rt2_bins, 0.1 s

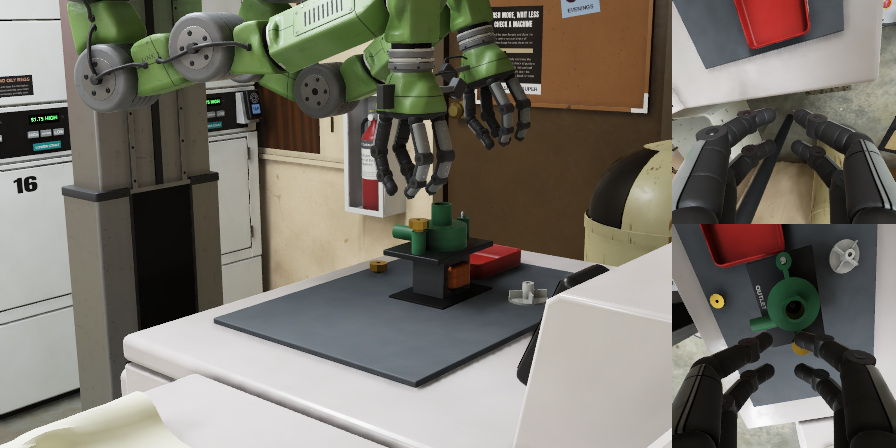R 553 -46 164, 0 0 -100, 98 -20 0, 20, tips 19 -18 146, 18 18 146, -18 18 146, -18 -18 147. L 487 282 189, 30 6 -95, -92 27 -27, 16, tips 18 16 147, 18 -16 147, -18 -16 147, -18 16 147. Base. Camera 1282 -985 378, -66 72 -22, 74 68 -2

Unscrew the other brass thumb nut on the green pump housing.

0 133 125 125 128 128 111 214 128 128 128 128 128 128 128 128 128 128 128 128 128 128 128 128 128 128 222 128 128 128 128 128 128 128 128 128 128 128 128 128 128 128
